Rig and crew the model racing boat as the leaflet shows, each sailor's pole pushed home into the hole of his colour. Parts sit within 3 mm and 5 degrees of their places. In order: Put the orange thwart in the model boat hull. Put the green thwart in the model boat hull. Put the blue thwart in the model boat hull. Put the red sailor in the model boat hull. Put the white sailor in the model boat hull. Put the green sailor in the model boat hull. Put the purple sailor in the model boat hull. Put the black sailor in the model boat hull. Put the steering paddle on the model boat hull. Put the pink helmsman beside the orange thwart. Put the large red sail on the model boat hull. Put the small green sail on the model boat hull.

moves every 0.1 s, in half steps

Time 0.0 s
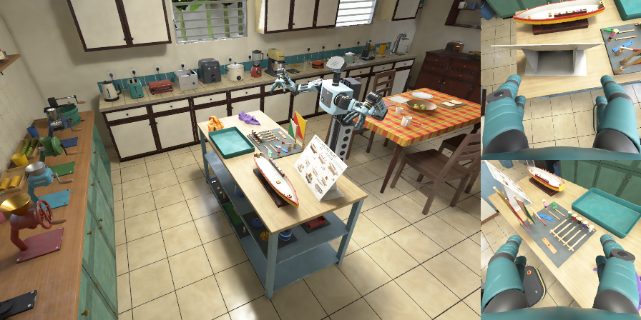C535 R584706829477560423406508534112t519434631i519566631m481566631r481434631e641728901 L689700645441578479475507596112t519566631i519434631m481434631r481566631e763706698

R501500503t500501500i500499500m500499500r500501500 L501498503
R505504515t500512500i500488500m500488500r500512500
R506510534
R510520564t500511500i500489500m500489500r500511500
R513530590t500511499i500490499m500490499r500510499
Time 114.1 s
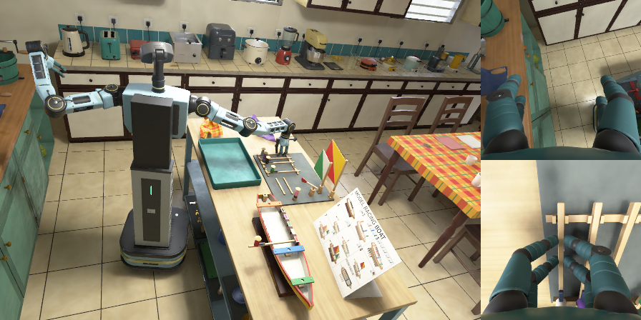C536 R614794679500600500528500404003t519491631i519510631m481510632r481490631e547731643 L269703675488578562599507510112t519566631i519434631m481434631r481566631e311710595

hold
R500478500t500512495i500481490r500520490
R498458500e501498488
R498432500502500492500e500504469
R497414497504498484500
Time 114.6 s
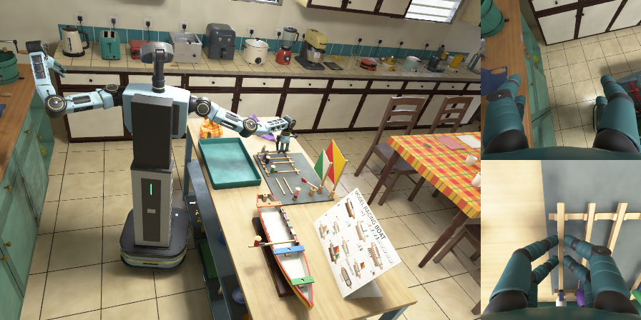C536 R614787680502600501528500404003t518491631i519510631m481510632r481490631e547731641 L270703675488578562599508510112t519566631i519434631m481434631r481566631e311710595

R495398495507498473500
R494386490509496465500
R493380488510496459500
R493378488511496455500
R495382488509496455500
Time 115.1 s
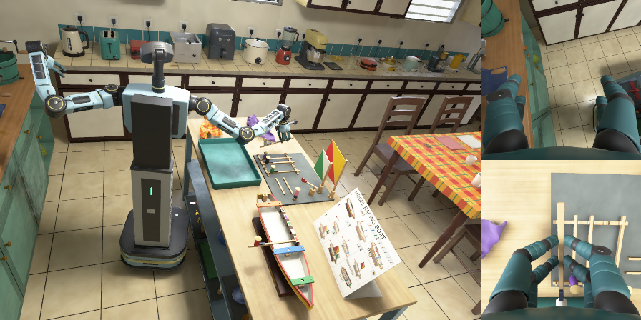C536 R613763678529595508530499405003t518491631i519510631m481510632r481490631e544735627 L269703675488578562599508510112t519566631i519434631m481434631r481566631e311710595

R494388490508496459500
R496408493506498467500e492498467
R497430495506498475500e496494474
R499458498504498484500
R498478500
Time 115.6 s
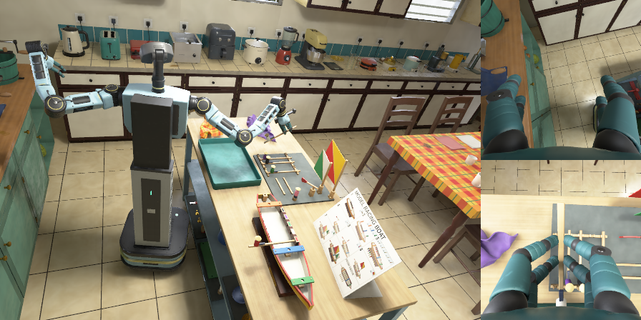C536 R613747677548587513532497405003t518491631i519510631m481510632r481490631e542736621 L269703675488578562599507510112t519566631i519434631m481434631r481566631e311710595

hold
R500498500
hold
hold
B498500497
B491500488
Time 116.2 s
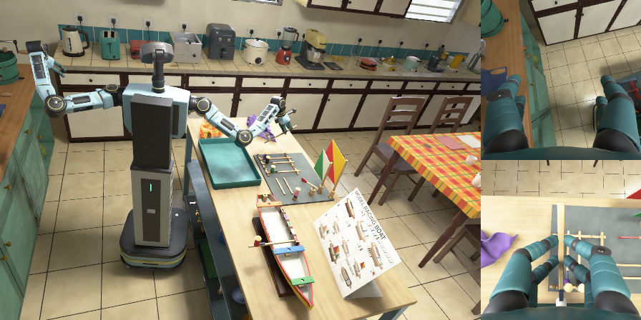C536 R614746675548587513531497405003t518491631i519510631m481510632r481490631e542736620 L270704676488578562599507509112t519566631i519434631m481434631r481566631e311710595

B481501474
B472501460
B464502449
B457503440
B451503433
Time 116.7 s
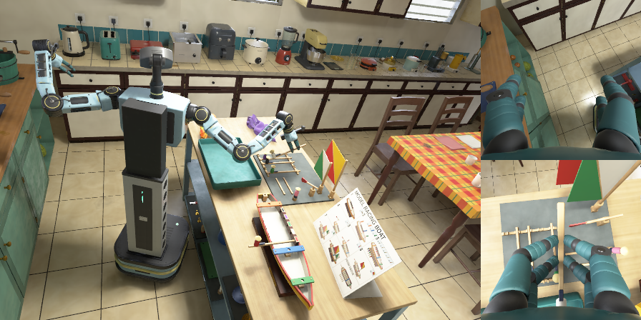C536 R619747621549587504513497401003t518491631i519510631m481510632r481490631e539736585 L281703684500578563599508491112t519566631i519434631m481434631r481566631e307710597

B448504428
B447504426
B448504427
B451504431
B455504437
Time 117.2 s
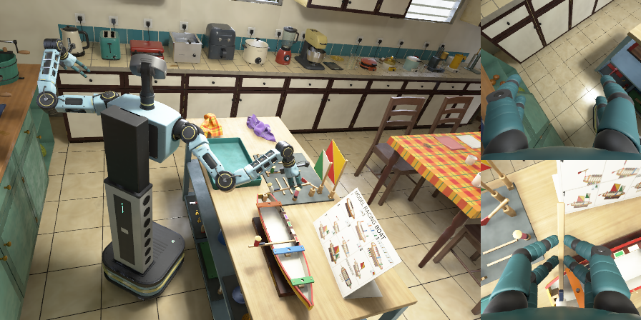C536 R608746540549587491486497401003t518491631i519510631m481510632r481490631e521736527 L300703692517578561593508465112t519566631i519434631m481434631r481566631e301710602

B461503445
B469502456
B477501468
B487500482
hold
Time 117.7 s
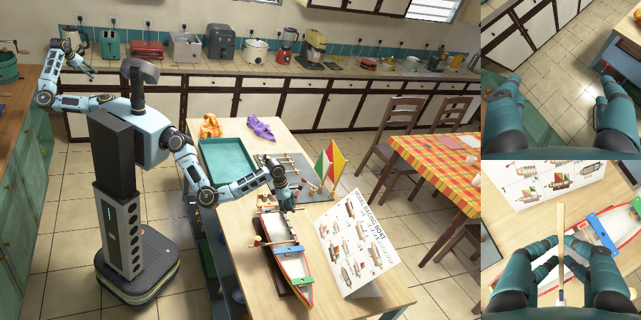C536 R595746504548587485474497403003t518491631i519510631m481510632r481490631e505736498 L308703694524578558588507453112t519566631i519434631m481434631r481566631e298710605

hold
hold
hold
hold
R476506488501496504500
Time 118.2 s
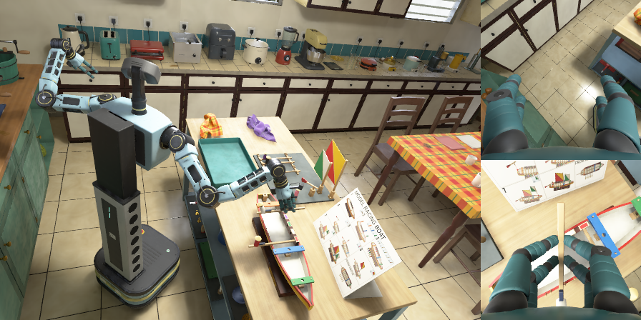C536 R595746505547587485474497403003t518491631i519510631m481510632r481490631e505736498 L309703695524578558588507453112t519566631i519434631m481434631r481566631e299710605

R452518477499492510500
R425530462500484516500
R411540453502478525500
R416546448502472532500
R436546451501468535500
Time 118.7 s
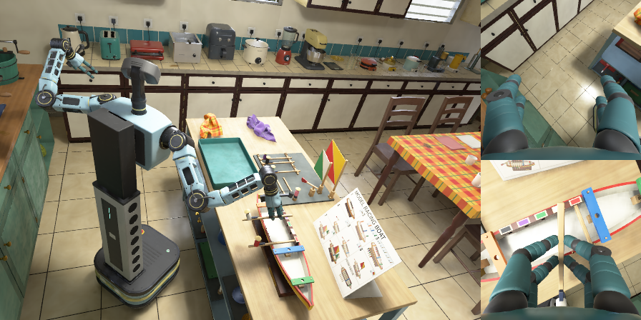C536 R580753497536593491488495401003t518491631i519510631m481510632r481490631e496740495 L309703695524578558588507453112t519566631i519434631m481434631r481566631e299710605

R469544459501466535500
R498540468503466538500
R522538479503466538500
R537534485501466535500
R540534488500470531500
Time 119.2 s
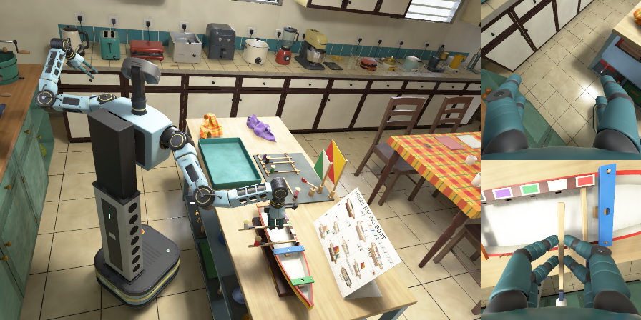C536 R581762491511599499515497401003t518491631i519510631m481510632r481490631e501733494 L309703695524578558588507453112t519566631i519434631m481434631r481566631e299710605

R536532489499474527500
R525532492499482518500
R514530495499488510500
R506524500
R502516500
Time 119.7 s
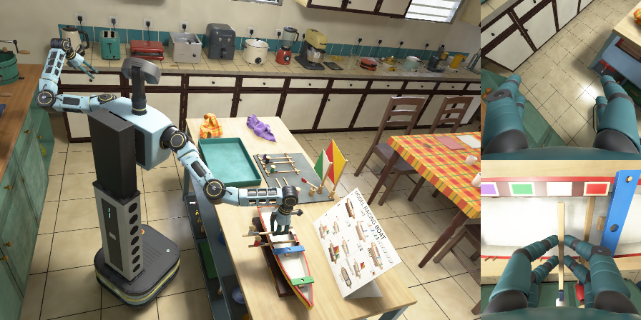C536 R585769490500600500525500403003t518491631i519510631m481510632r481490631e510727498 L309703695524578558588507453112t519566631i519434631m481434631r481566631e299710605

hold
hold
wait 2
R501502502
R501506502
R501510502
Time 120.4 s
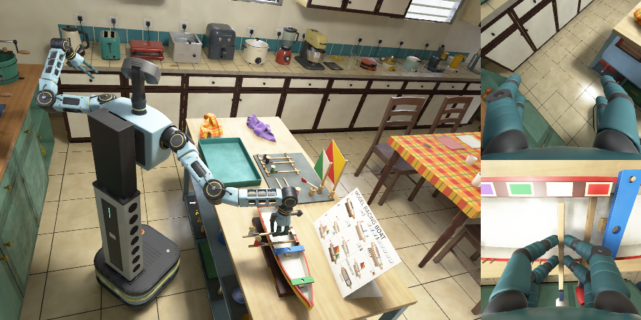C536 R585770490500600500525500403003t518491631i519510631m481510632r481490631e510727498 L309703695524578558588507453112t519566631i519434631m481434631r481566631e299710605

R500512502
R500512502498500500500
R500512502
R500512502
R502510500
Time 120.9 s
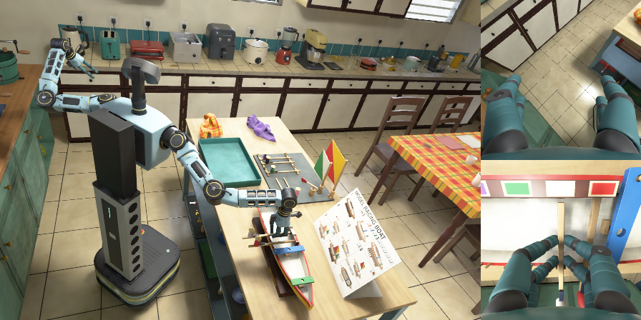C536 R585773490501600499526499403003t518491631i519510631m481510632r481490631e510728498 L309703695524578558588507453112t519566631i519434631m481434631r481566631e299710605

R504508501
R508504502
R512502503
R514500503
R514500503
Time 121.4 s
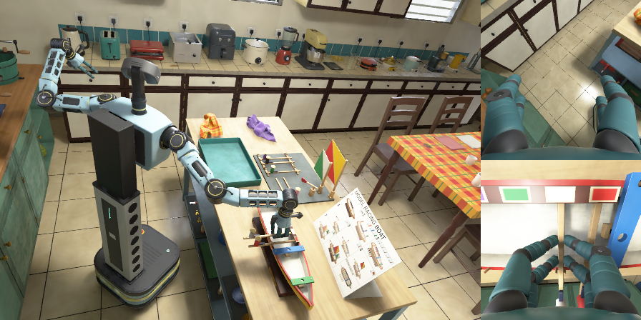C536 R587774491500600499525499403003t518491631i519510631m481510632r481490631e511727499 L309703695524578558588507453112t519566631i519434631m481434631r481566631e299710605

R512500503
R512500503
R510500502
R508500502
R506500501
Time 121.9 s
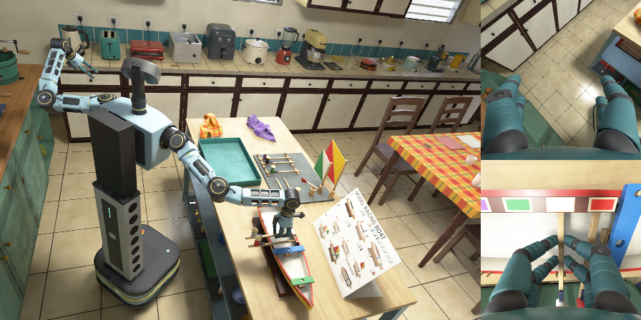C536 R589774491500600499525499403003t518491631i519510631m481510632r481490631e513726501 L309703695524578558588507453112t519566631i519434631m481434631r481566631e299710605

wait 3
Rt500506498i500490496m500489495r500510496
Rt500501500i500501500m500501500r500501500
Rt500498500i500502500m500502500r500498500
Rt500496500i500504500m500504500r500496500
Rt500492499i500507499m500508499r500492499
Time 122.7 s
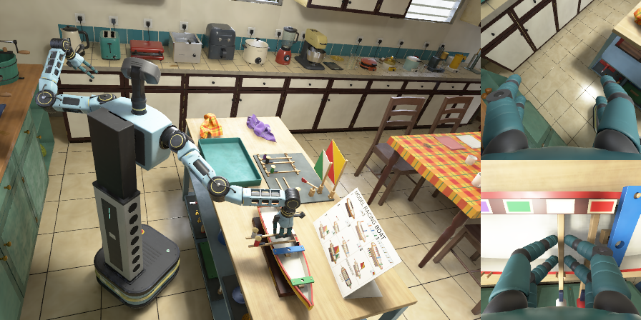C536 R589774491501600499525499403008t518488631i519513631m481512632r481488632e514725501 L309703695524578558588507453112t519566631i519434631m481434631r481566631e299710605

hold
Rt500496500i500504500m500504500r500496500
Rm500501500
hold
hold
R500478502
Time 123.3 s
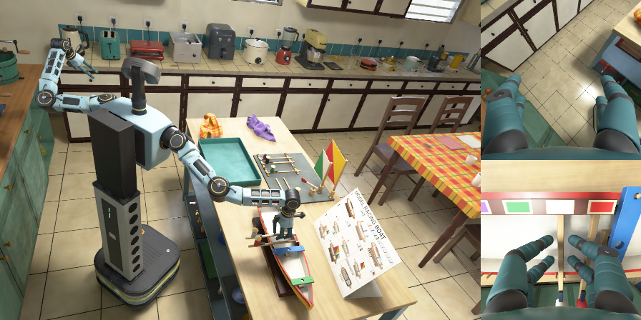C536 R589774491501600499525499403020t518482631i519518631m481518631r481482631e514725501 L309703695524578558588507453112t519566631i519434631m481434631r481566631e299710605

R500458502
R502444509500506492500
R503444513498510483500
R505452520498516475500
R506462524498520468500
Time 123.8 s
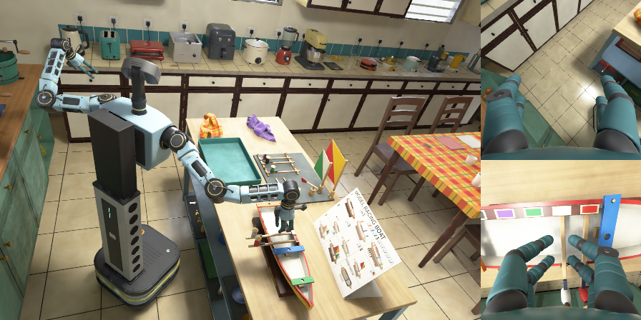C536 R590763494511599498519496402020t518482631i519518631m481518631r481482631e511726499 L309703695524578558588508453112t519566631i519434631m481434631r481566631e299710605

R508470527497522464500e460544486
R507474529497522462500
R507474529499522463500
R507476529501522465500
R507480522499518471500
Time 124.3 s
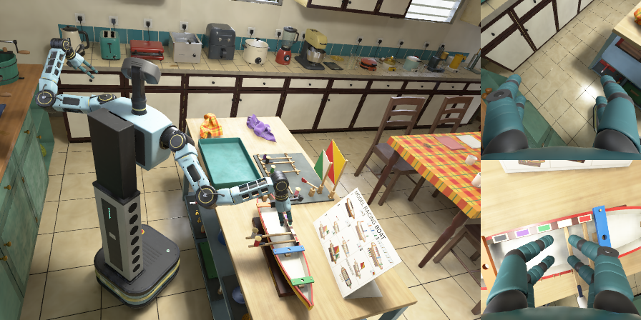C536 R593758499536593492501491400020t518482631i519518631m481518631r481482631e503734496 L309703695524578558588508453112t519566631i519434631m481434631r481566631e299710605

R506486518500512477500
R503492511
R501496504500504494500
R500498502500502498500
hold
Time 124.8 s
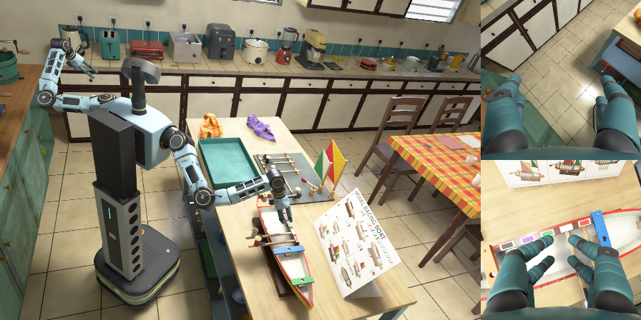C536 R593756501542590490496491401020t518482631i519518631m481518631r481482631e501737496 L309703695524578558588507453112t519566631i519434631m481434631r481566631e299710605

hold
hold
B502498507
B505493519
B508489533
B511485545
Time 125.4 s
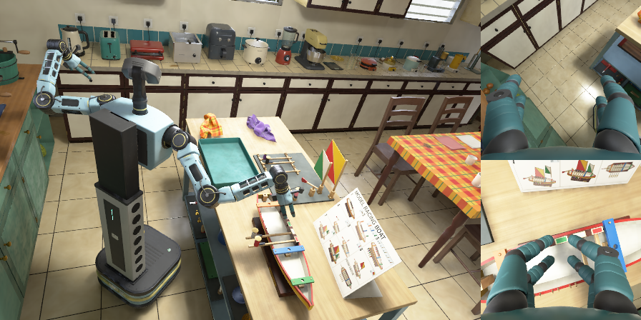C536 R599756511543590493501491400020t518482631i519518631m481518631r481482631e508737501 L304704689521578559591507458112t519566631i519434631m481434631r481566631e300710599

R506504501 B514481556
B516478564
B518477570
B519476573
B519476573
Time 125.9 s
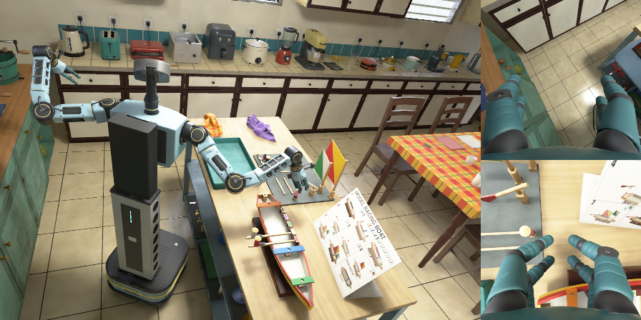C536 R622756562543590503526491404020t518482631i519518631m481518631r481482631e535737530 L292703663506578563598507482112t519566631i519434631m481434631r481566631e309710574

B518477571
B517479567
B515481560
B512483550
B509487538
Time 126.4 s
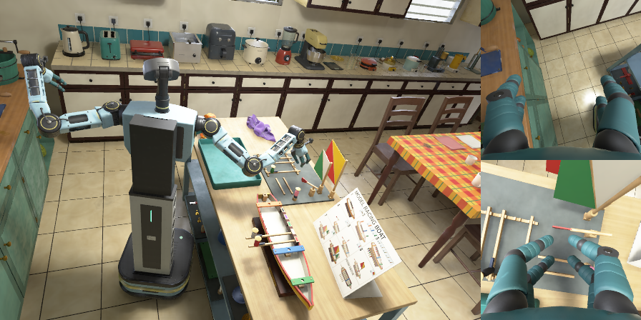C536 R630756616541590513548491413020t518482631i519518631m481518631r481482631e553737563 L286703635491578562600508506112t519566631i519434631m481434631r481566631e324710553

B506492525
B503496511
hold
hold
hold
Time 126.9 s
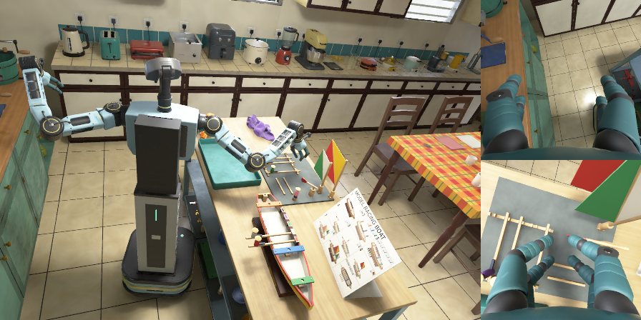C536 R630756626541590515552491415020t518482631i519518631m481518631r481482631e556737570 L286703629488578562599507510112t519566631i519434631m481434631r481566631e327710549

hold
hold
R495520511502506500500
R491542520506514500500
R485570533510524501500
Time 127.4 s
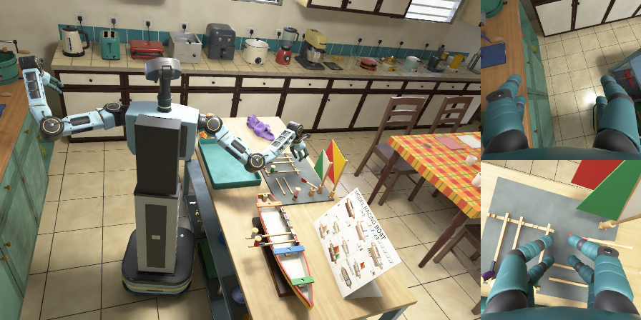C536 R630759627541590515549492413020t518482631i519518631m481518631r481482631e556738570 L286703629488578562599507510112t519566631i519434631m481434631r481566631e327710549

R483588541515530500500
R483590543515528500500
R484580539513524499500
R486558530508518500500
R491540520506514500500
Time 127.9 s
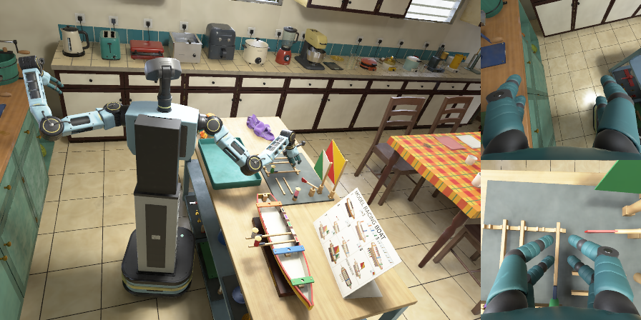C536 R627775635544589514532499405020t518482631i519518631m481518631r481482631e553744572 L286703629488578562599507510112t519566631i519434631m481434631r481566631e327710549

R495524511
R497514505504504501500
R497506503502502500500
hold
hold
